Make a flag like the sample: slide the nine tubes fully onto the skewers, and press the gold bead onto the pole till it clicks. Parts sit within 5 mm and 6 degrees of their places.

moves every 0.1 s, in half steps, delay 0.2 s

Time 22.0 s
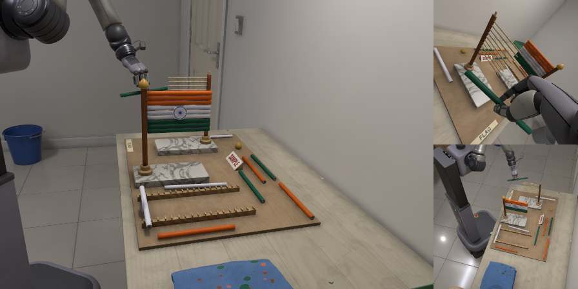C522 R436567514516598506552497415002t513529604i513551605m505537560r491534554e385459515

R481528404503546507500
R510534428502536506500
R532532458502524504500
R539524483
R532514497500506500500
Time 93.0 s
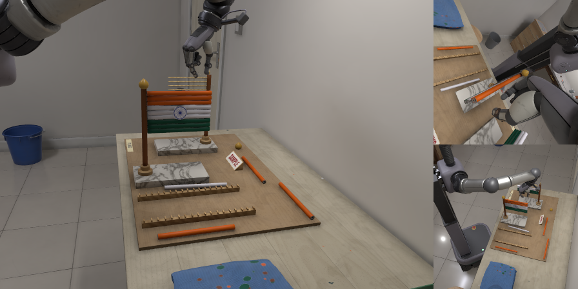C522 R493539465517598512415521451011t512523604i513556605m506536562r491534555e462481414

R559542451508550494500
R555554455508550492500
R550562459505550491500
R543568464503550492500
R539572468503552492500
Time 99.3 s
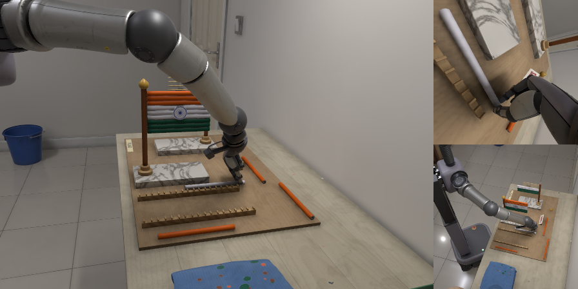C522 R520608454540591486473526593001t513527605i513547605m506536560r491534554e468514403

R518496512502498499500
R510498509t500502500
R504498505
hold
hold
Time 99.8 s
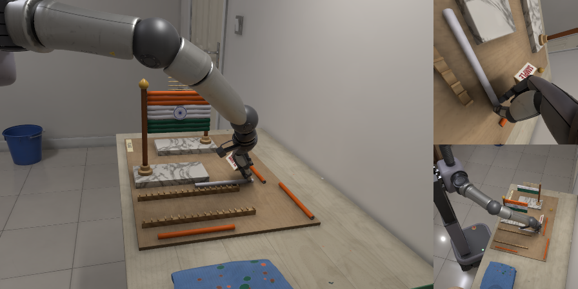C522 R525608456540591487472526592001t513528604i514547605m506536560r491534554e469516407

hold
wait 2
Rt500501500
Rt500501500i500499500
Rt500498500i500502500
Rt500497500i500503500
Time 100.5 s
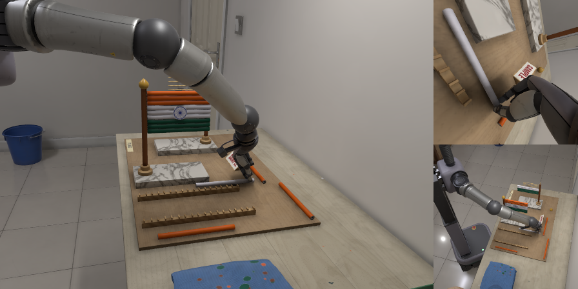C522 R525608457540591487472525592001t513528605i513547605m506536560r491534554e469516407

Rt500496500i499505500
Rt500495500i499507500m500500501
Rt500497500i499506500r500500501
hold
Rm500500501
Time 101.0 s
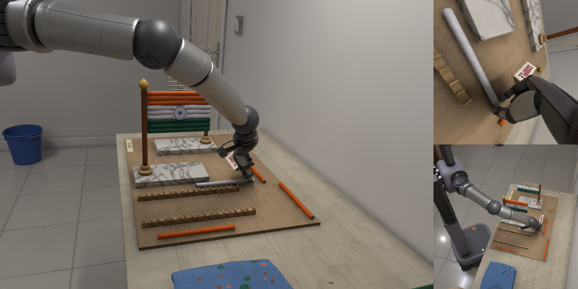C522 R525608457540591487472525592008t513524605i513553605m506536561r491534554e469516407

Rr500500501
R497486499501500502500
R495464498506500504500i500501500
R491452493514500512500
R484456489526500519500
R481472486533500525500e491522458
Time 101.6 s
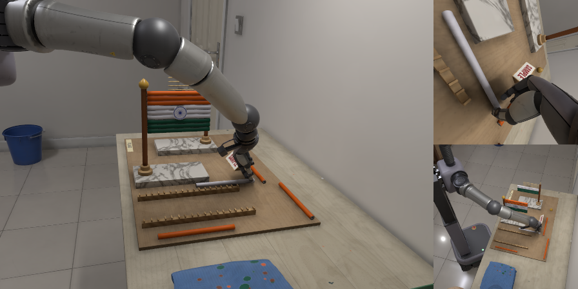C522 R525604456538592490471523593011t513523605i513555605m506536562r491534555e468515405

R478490483539500529500e489534465
R472496481539502531500e488538466
R461494480536504533500e485536461
R452480479521504533500e483516455
R446464482497502529500e489496459
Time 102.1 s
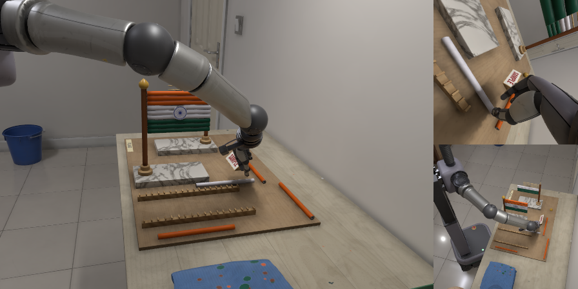C522 R520602454519597512470494595011t513523605i513556605m506536562r491534555e466520397

R451466488481500526500
R460486493472498521500
R474510496474498516500
R484526498
R491528499
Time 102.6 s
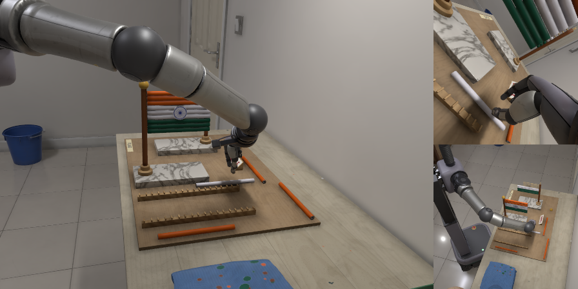C522 R511598451503600505472496596011t513523605i513556605m506536562r491534555e465519392

hold
hold
hold
hold
hold
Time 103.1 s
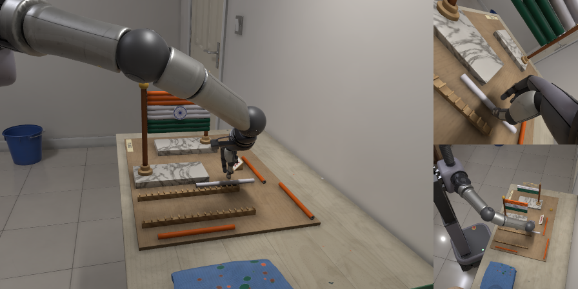C522 R510602450500600500471500596011t513523605i513556605m506536562r491534555e466520394

hold
hold
R500498500
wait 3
R497512503
R497528503498498501500
R497540503
R496540502
R498530501500500500500
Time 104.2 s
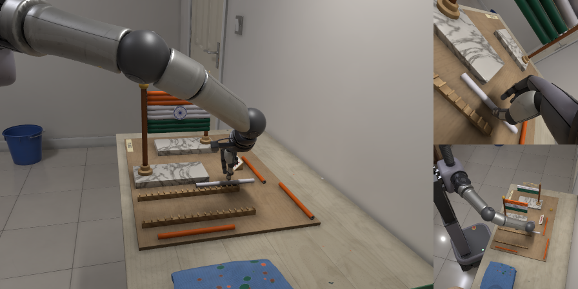C522 R510605451500600500471500596011t513523605i513556605m506536562r491534555e466522397

hold
hold
hold
hold
Rt500506500i500496500
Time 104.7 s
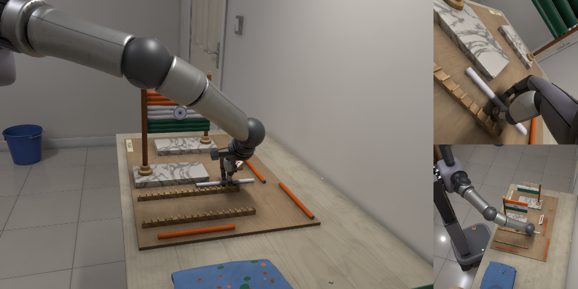C522 R510609451500600500471500596011t513523605i513555605m506536562r491534555e466524399

hold
Ri501495500
Rt500505500i501494500
Rt500505500i501494500
Rt500505500i501493500
Rt500502499i501495498
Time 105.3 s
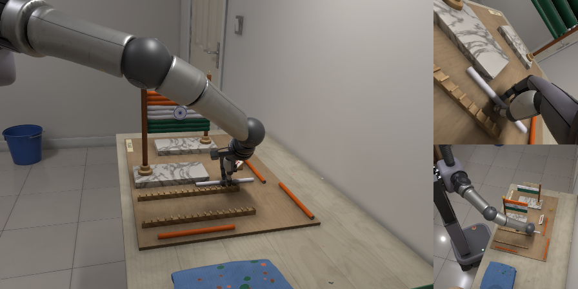C522 R510609451500600500471500596002t513530605i513552606m506536562r491534555e466524399

Rm499500499r500500499
R497498499
R497486499i500496499
R499468503499494498500m500500499r500500499
R499446509499486498500
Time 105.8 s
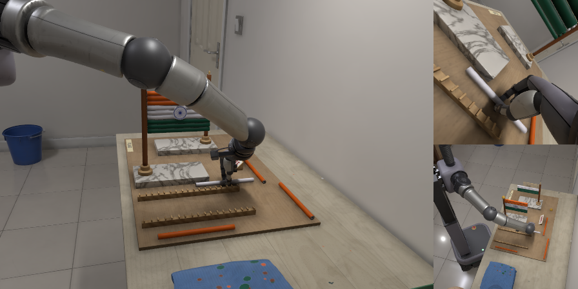C522 R510608451500600500471500596002t513529605i513550605m505536561r491534555e466524399

R501434517498474496500
R503428527498464496500
R503430533500456496500
R505434537500452496500
R505440537499450494500
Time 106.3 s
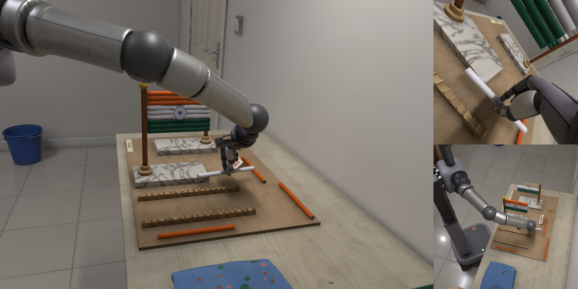C522 R510597454502600499454501589002t513529605i513550606m505536561r491534554e467520399

R505442537499448494500
R504444535499448494500
R502444536499450494500
R501446537499450494500
R499446538501450493500
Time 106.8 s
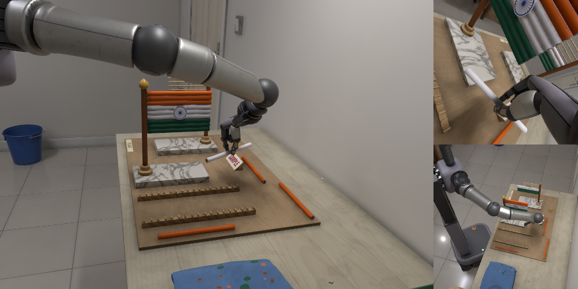C522 R512587461506600501429503571002t513529605i513550606m505536561r491534554e469519410

R496446537501448493500
R494444537501448493500
R491442539501448493500
R488442538501450493500
R483438538501450493500
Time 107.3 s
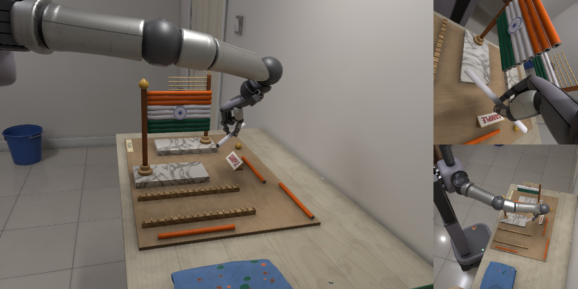C522 R512575469510599505408507539002t513529605i513550606m505536561r491534554e469516422

R480436539501450491500
R474432540501450491500
R467430540500450489500
R460428539500450489500
R452428540502450488500
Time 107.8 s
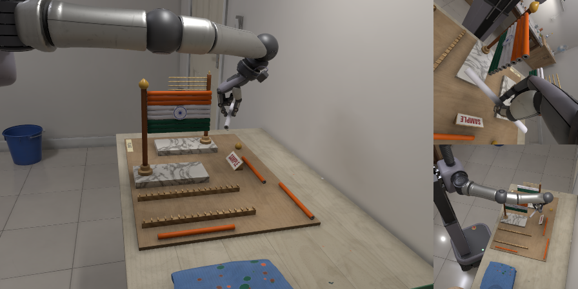C522 R508563477513599509401512506002t513529605i513550606m505536561r491534554e468510430

R455440532502458490500
R467460521501472493500
hold
hold
hold
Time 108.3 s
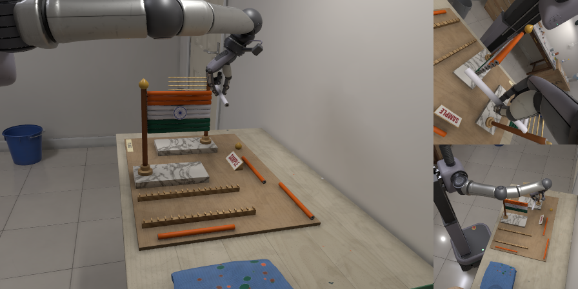C522 R501553482516598514404518481002t513529605i513550606m505536561r491534554e467504429

hold
hold
hold
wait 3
R474480511501484497500
R453462522502470495500
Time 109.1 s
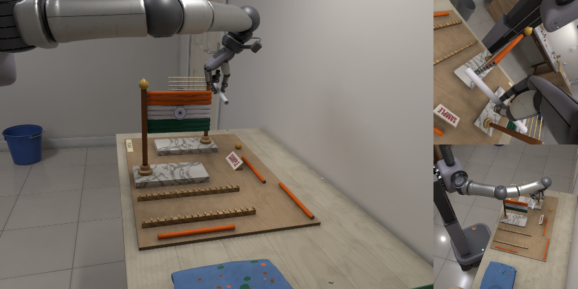C522 R501553482516598514404518480002t513529605i513550606m505536561r491534554e467504429

R435450530503456492500
R428450531503452492500
R425460528503450492500
R424470526502448495500
R423478524503448497500
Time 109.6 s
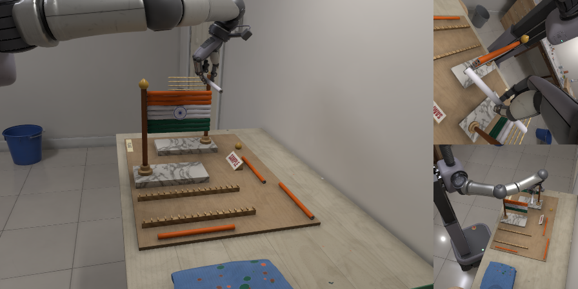C522 R490545488516597520413523457002t513529605i513550606m505536561r491534554e467500428

R423486524503448497500
R424492520502448499500
R423498518502448499500
R422502516500448500500e493478514
R421506514499448498500e491474515
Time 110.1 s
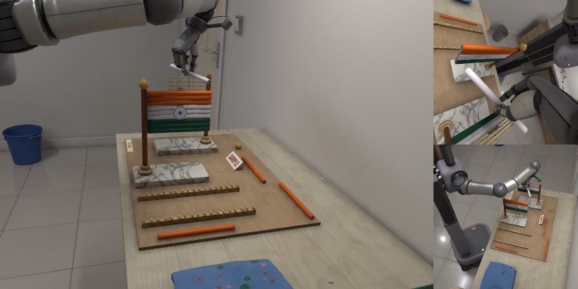C522 R476542492510596526434526429002t513529605i513550606m505536561r491534554e467498429

R419510513497450499500
R417512510497450497500
R414514508497450497500
R414516507498448496500
R414518507498448496500
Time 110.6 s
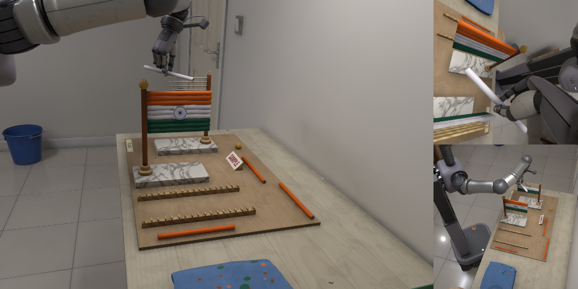C522 R458545494501596526466525409002t513529605i513550606m505536561r491534554e465494432

R413520505498448496500
R413522505498450494500
R415524504499450494500
R420530506499450494500
R431534506499450494500
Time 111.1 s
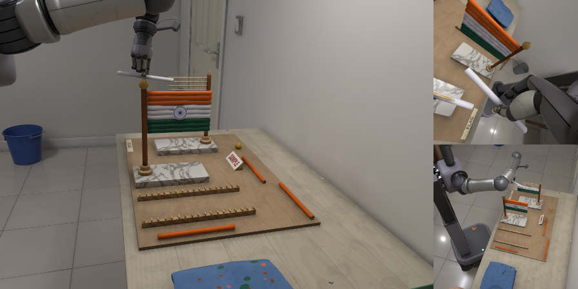C522 R441549495496597525500525403002t513529605i513550606m505536561r491534554e463493438

R461540510499456494500
R491540515500466496500
R515534515501478497500
R525524513
R521512508
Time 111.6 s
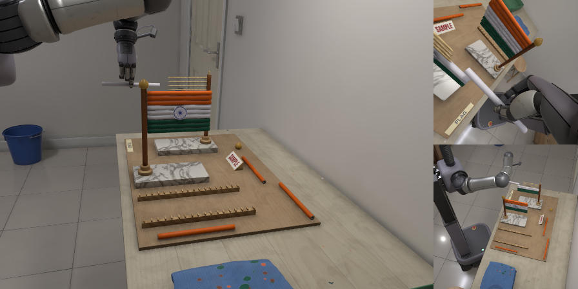C522 R436556497493597523524524406002t513529605i513550606m505536561r491534554e461494444

hold
R503500501499500498500
hold
hold
hold
